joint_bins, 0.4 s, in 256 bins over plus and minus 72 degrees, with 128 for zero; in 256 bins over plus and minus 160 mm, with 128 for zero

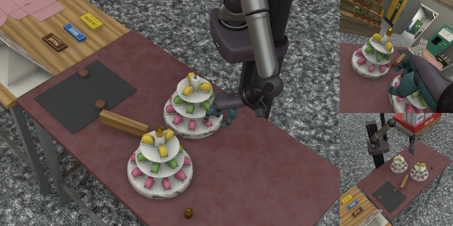R joints -74 44 15 91 114 -77 -39, 274 470 190, 28 0 -96, 91 -32 27, 29, tips 15 16 124, 15 78 125, 7 43 74, -10 41 66, -21 39 60. Torso joints 752. Base. Camera 665 1454 1439, -15 -64 -75, -98 22 1

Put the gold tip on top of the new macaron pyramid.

140 146 138 90 133 137 85 78 128 128 128 128 128 128 128 128 128 128 128 128 128 128 128 128 128 128 128
